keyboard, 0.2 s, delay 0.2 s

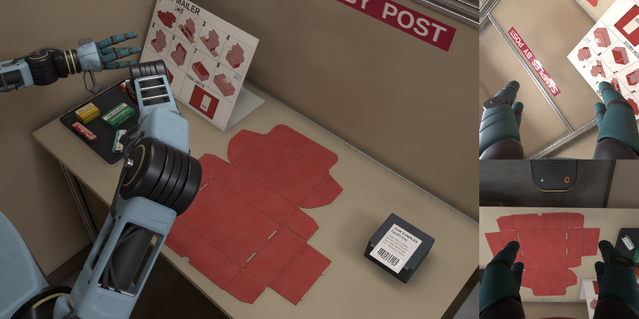R -170 838 734, 0 100 0, -74 0 67, 112, tips 19 -66 131, 19 66 131, -19 66 131, -19 -66 131. L -274 783 1047, 92 5 38, -28 76 58, 112, tips 19 66 131, 19 -66 131, -19 -66 131, -19 66 131. Base. Camera 1919, 0 76 65, 100 0 0

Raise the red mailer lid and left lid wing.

L> d10 f75 s21 k32 q17 l7
